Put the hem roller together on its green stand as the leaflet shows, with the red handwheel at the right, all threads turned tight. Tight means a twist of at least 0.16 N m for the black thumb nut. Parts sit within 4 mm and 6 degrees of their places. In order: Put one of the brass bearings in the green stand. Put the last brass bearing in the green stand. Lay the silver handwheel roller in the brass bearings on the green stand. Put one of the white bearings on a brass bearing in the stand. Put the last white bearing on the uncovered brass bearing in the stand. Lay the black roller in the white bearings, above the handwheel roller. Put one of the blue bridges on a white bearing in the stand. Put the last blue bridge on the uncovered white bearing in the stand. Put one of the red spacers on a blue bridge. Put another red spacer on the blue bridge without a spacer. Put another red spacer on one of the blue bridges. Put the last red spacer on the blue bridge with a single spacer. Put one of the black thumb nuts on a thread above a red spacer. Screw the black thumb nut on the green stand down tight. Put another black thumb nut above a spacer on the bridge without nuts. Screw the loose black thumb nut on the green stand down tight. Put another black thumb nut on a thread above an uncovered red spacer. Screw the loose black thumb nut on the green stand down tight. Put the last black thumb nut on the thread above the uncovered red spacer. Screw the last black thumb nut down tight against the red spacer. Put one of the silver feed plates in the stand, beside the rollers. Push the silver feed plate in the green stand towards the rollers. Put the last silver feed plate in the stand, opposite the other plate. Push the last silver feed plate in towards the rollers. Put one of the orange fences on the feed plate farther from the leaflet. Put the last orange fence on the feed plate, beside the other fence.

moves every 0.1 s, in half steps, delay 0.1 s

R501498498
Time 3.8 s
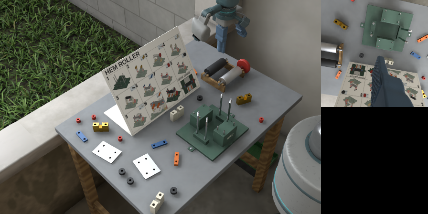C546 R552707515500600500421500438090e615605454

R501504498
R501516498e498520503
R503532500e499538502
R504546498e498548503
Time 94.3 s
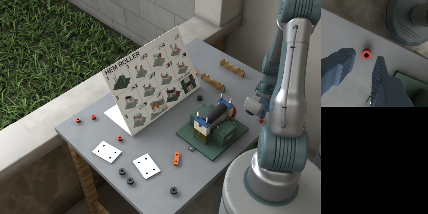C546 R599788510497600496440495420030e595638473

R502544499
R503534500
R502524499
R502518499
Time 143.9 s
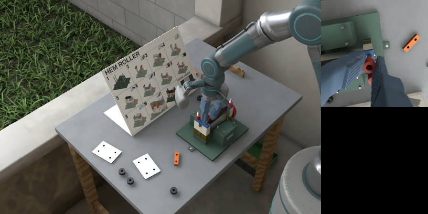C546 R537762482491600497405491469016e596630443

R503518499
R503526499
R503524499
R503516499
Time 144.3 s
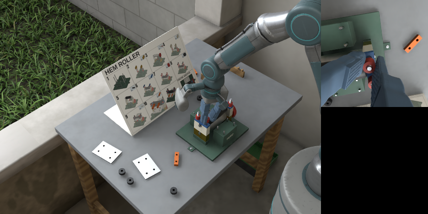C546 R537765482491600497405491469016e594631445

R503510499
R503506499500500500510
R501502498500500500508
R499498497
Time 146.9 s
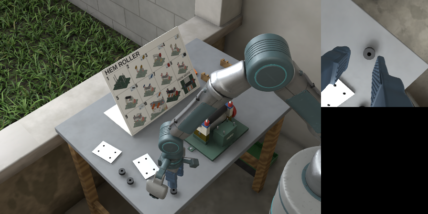C546 R506785425501600500460501408038e565644420

R501510497
hold
hold
R500520500
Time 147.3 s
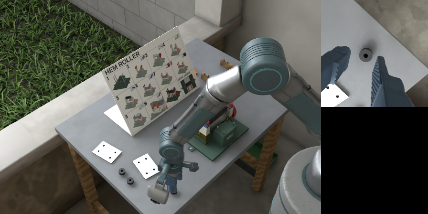C546 R506788425500600500462500407038e562647420

R500540500
R501544502
R502532504
R504524505
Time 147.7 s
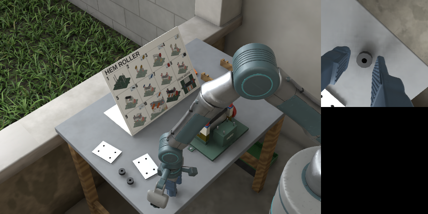C546 R505795425500600500462500407038e558651420

R505518502
R503510501
R503502501
hold
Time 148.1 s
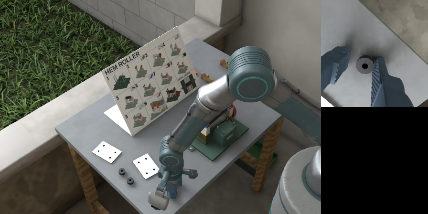C546 R505799425500600500462500407038e555654421

R504498498500498500462
R502498499
R502498499500500500500
hold
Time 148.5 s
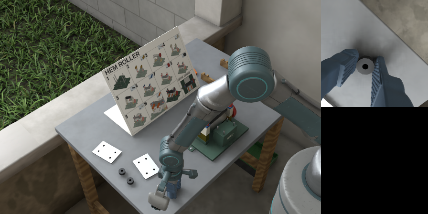C546 R505799425500600500463500407025e555654421

hold
hold
R512470504
R523444510500498500500
R552426527498496501500
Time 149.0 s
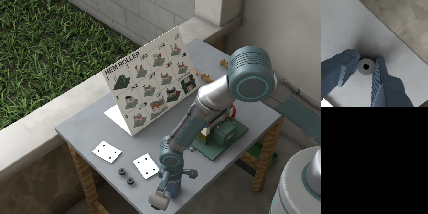C546 R506798426500600500463500407024e557653421

R577430543498494501500
R591434557500494500500
R592440564501494497500
R591444569501492497500
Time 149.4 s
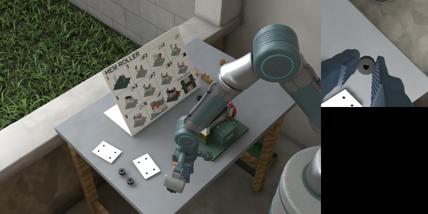C546 R520784434499600499466499406024e571639425

R588446575499492498500
R584448582499494498500
R580450588501494497500
R576452592501494498500
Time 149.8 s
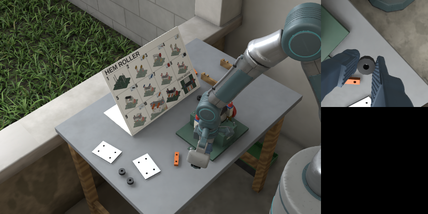C546 R537773449499600498471498404024e588630431

R572452596501494498500
R565454600501494498500
R559456604501494498500
R553458610502494500500
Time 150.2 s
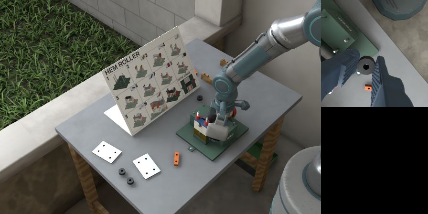C546 R552763469499600498476498403024e602625435

R548462612502494500500
R540468610501494498500
R533476603502494498500
R522488585502494498500
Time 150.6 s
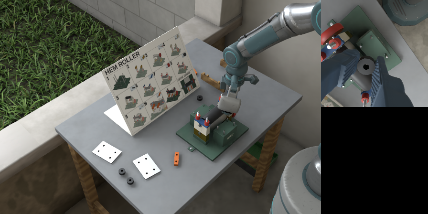C546 R561756491499600498480497402024e608625442

R512500561
R504504532
hold
hold
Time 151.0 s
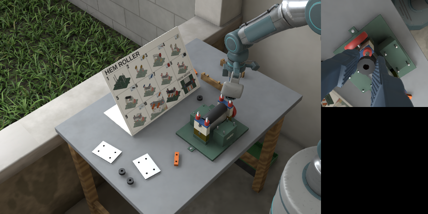C546 R564755505500600498483498402024e607628448

R502496498
R502500500
R502510498
R501522496502500500500
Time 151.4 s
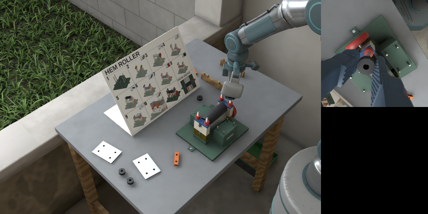C546 R564755505500600498483498402024e607628448

R499522496
R500514498
R502510498
R504510497
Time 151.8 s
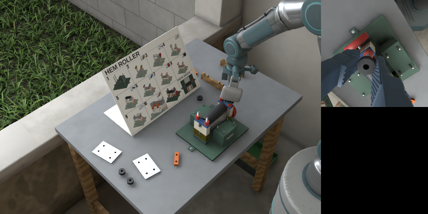C546 R564759504500600499483499402024e605629450

R502510498
R502508500
R502504500
R502500498
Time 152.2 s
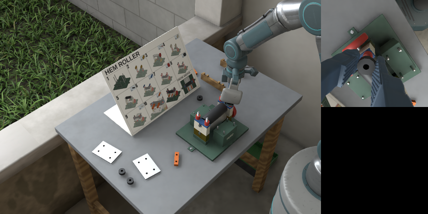C546 R564762504500600499483499402024e605630451

hold
hold
R502504500
R502508500
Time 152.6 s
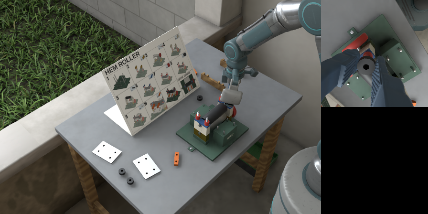C546 R564762504500600499483499402024e604630452

R500508498
R500504498502508500500
R496502501502550500500
R492498502500594502500
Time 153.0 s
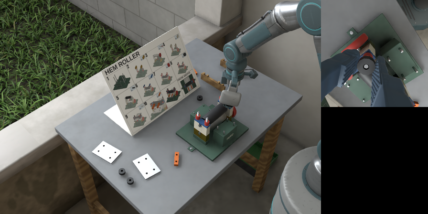C546 R564764505500600500477500403024e604630452

R491498505501618502500
R492498507501622502500
R495498510501624501500
R496498512502624501500
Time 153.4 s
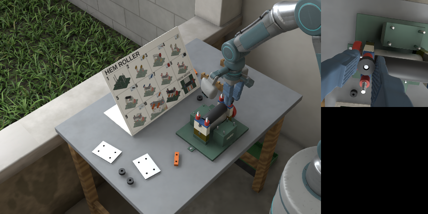C546 R562764506499600499412499452023e603631453

R499498513502624501500
R502498512502622500500
R505498512502622500500
R507498510502622499500
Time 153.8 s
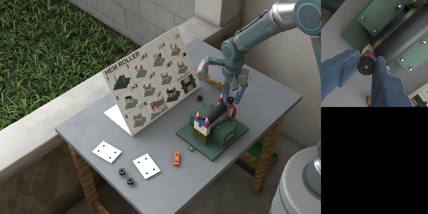C546 R562764508499600500408499539023e603632455

R509498508502624499500
R512498508503624500500
R514498505502622501500
R514498502500622500500
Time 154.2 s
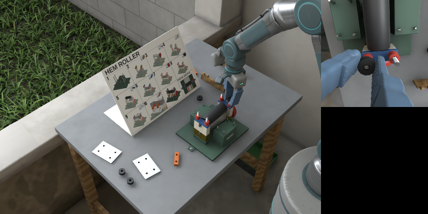C546 R564764510499600501473498596023e603632455

R514498498500624500500
R514498497500616500512
R512498497500574500500
R507498501497520499500
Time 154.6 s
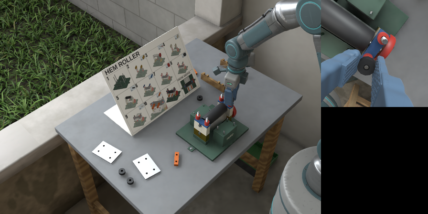C546 R566764510500600502553499585023e604631455

R501498504497454499500
R493498507499404498500
R486498503500382500500
R483498499500378500500
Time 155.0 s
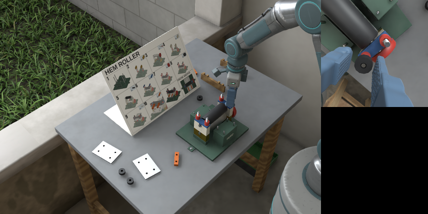C546 R566764512500600501516499599035e604632456

R484498495500378500500
R487498492500378500500
R489498489500378500500
R490498486500378500500
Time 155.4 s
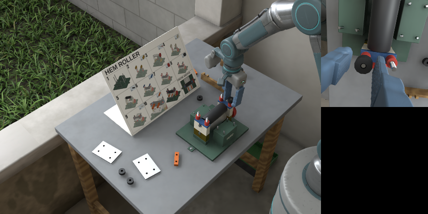C546 R562764511500600500434500575035e602633456

R492498483500380500500
R496498481500380500500
R500496481500380500500
R504498482500378500500
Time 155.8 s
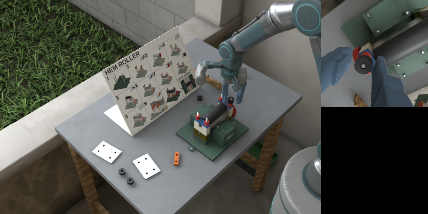C546 R561764507500600501400500497035e601632454

R508498483498378500500
R512498485498378499500
R515498488498380499500
R516498490500388500500
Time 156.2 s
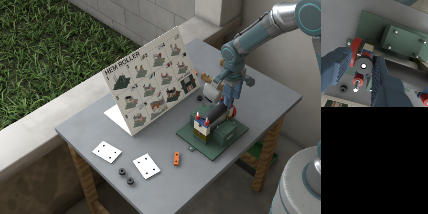C546 R562764504500600501439500421035e603631453

R509498495500428500500
R503498497500472500500
R501498498
hold
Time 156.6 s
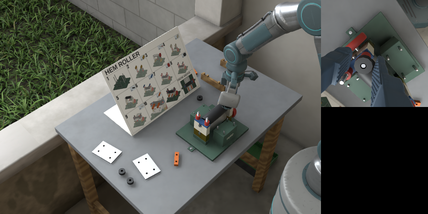C546 R564764504499600501478501402035e604630452

hold
hold
R503498503500500500465
R502498508500508500500
R497498507500550500500
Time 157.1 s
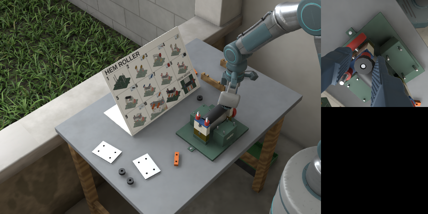C546 R564764504499600501478500403035e604630452

R493498506500594500500
R490498508500620500500
R492498510503624501500
R494498511503624500500
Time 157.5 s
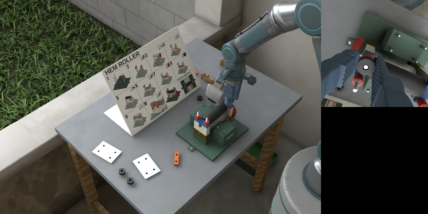C546 R563764505500600500429500430025e603631453

R499498513502622501500
R502498513502622501500
R505498513502624500500
R507498511502624502500
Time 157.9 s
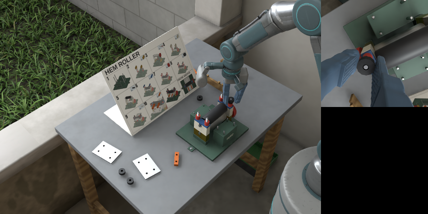C546 R562764508500600500401500511025e602632455

R510498509503622501500
R512498507502622499500
R514498506501624499500
R515498502502624501500
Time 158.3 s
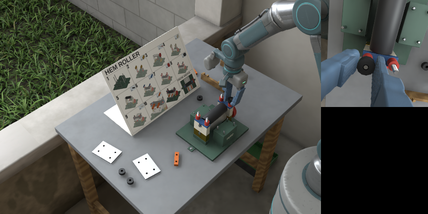C546 R563764510500600500447500585025e602632456

R515498499502622501500
R515498496500622500500
R513498494500614498510
R511498496499574498500
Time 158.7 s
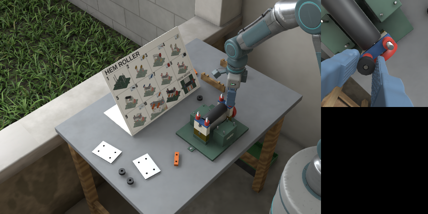C546 R566764510499600501533500595025e604632456

R506498499500520500500
R498496504500454500500
R490496507500404497500
R485498506501380497500
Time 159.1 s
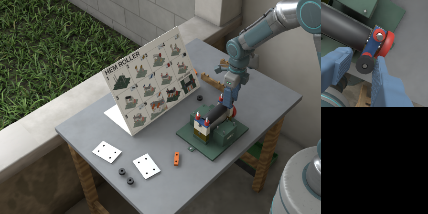C546 R567764511499600501550500586035e604632455

R484500501500376500500
R485498495500376500500
R487496492500376500500
R487496489500378500500
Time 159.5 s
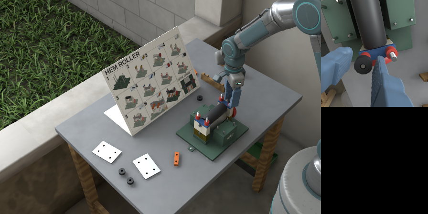C546 R563764511500600501466500594035e602633456

R488498485500378500500
R492498483500376500500
R496498482500376500500
R501498483498378501500
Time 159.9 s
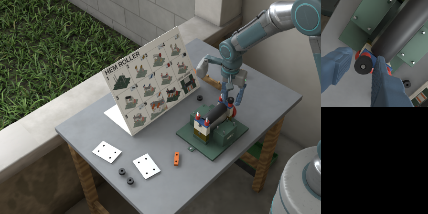C546 R561764509500600501405500532035e601632455

R506498481498378500500
R510498483500376500500
R510498484500376500500
R513498487499378497500
